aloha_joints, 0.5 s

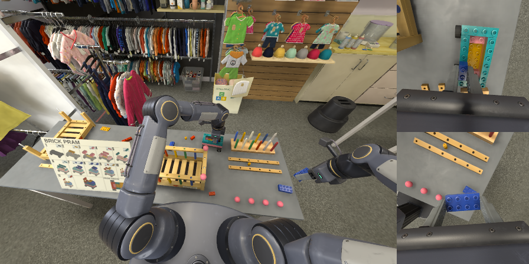R joints -16 -9 -51 120 -13 49 120, 303 -402 235, 23 12 -97, 49 -87 1, 63. L joints -19 66 13 69 -35 60 -50, 537 -47 96, 0 0 -100, 99 -12 0, 15. Torso joints 541. Base. Camera 48 6 769, 62 6 -78, 10 -100 0
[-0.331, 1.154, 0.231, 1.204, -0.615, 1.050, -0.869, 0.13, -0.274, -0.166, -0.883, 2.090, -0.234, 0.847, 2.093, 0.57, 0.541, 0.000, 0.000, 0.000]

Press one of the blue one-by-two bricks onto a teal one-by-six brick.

[-0.330, 1.163, 0.228, 1.206, -0.618, 1.039, -0.867, 0.06, -0.274, -0.165, -0.883, 2.089, -0.234, 0.848, 2.093, 0.46, 0.541, 0.000, 0.000, 0.000]
